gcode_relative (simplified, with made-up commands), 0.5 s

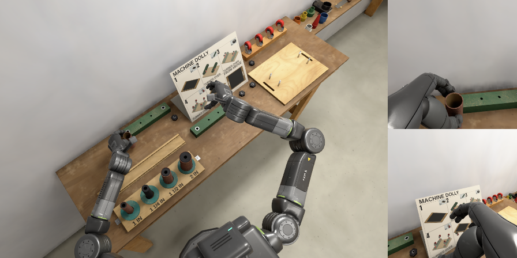R 590 -310 310, 49 30 -82, 71 -68 17, 74, tips 15 2 124, 24 91 125, 6 91 125, -10 40 66, -22 39 60. L 716 52 132, 32 -50 -80, -93 -32 -18, 31, tips 14 -22 124, 24 -68 125, 6 -68 125, -10 -40 60, -21 -40 55. Base. Camera 99 62 1200, 40 -24 -89, -55 -83 -3

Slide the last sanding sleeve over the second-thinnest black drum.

T1 G91 G1 X-0.3 Y0.3 Z0.2 A0.0 B0.0 C0.0 S74.5
T2 G91 G1 X-80.4 Y15.8 Z67.6 A0.2 B0.7 C-10.5 S15.9
T2 M100 (ring) 0.1 -1.6 -2.8
T2 M100 (little) -0.6 -1.9 -3.7
